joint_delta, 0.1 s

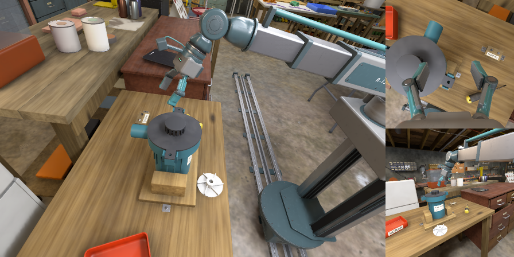R joints -2 99 117 117 12 -70 156, 842 77 281, 47 22 -86, 42 -91 0, 76. Torso joints 674. Base. Camera 777 561 607, -4 -73 -69, -99 -5 11

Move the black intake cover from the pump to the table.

R460507474474507559528500
